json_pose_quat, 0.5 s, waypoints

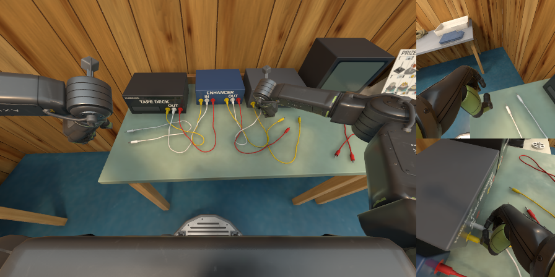R 627 -252 839, 48 24 -85, 3 -97 -26, 0, tips 17 37 106, 19 53 108, 7 45 63, -10 44 56, -22 41 51. L 383 339 980, 40 7 -92, 19 -98 0, 7, tips 17 -31 106, 18 -63 108, 6 -44 74, -10 -40 66, -22 -39 60. Base. Head 0 54. Camera 92 0 1328, 59 0 -81, 0 -100 0
{"right": {"position": [0.627, -0.252, 0.839], "rotation": [0.129, -0.961, 0.019, -0.245], "gripper": 0.000, "thumb": [0.017, 0.037, 0.106], "index": [0.019, 0.053, 0.108], "middle": [0.007, 0.045, 0.063], "ring": [-0.010, 0.044, 0.056], "little": [-0.022, 0.041, 0.051]}, "left": {"position": [0.383, 0.339, 0.980], "rotation": [0.017, -0.974, -0.092, -0.205], "gripper": 0.007, "thumb": [0.017, -0.031, 0.106], "index": [0.018, -0.063, 0.108], "middle": [0.006, -0.044, 0.074], "ring": [-0.010, -0.040, 0.066], "little": [-0.022, -0.039, 0.060]}, "base": [0.000, 0.000, 0.000], "head": [0.001, 0.941]}

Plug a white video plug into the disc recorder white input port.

{"right": {"position": [0.626, -0.252, 0.839], "rotation": [0.130, -0.960, 0.017, -0.248], "thumb": [0.019, 0.046, 0.102], "index": [0.021, 0.044, 0.102], "ring": [-0.010, 0.043, 0.056]}, "left": {"position": [0.385, 0.339, 0.979], "rotation": [0.017, -0.974, -0.092, -0.204], "thumb": [0.017, -0.032, 0.106], "index": [0.018, -0.063, 0.107]}, "base": [0.000, 0.000, 0.001], "head": [-0.001, 0.941]}
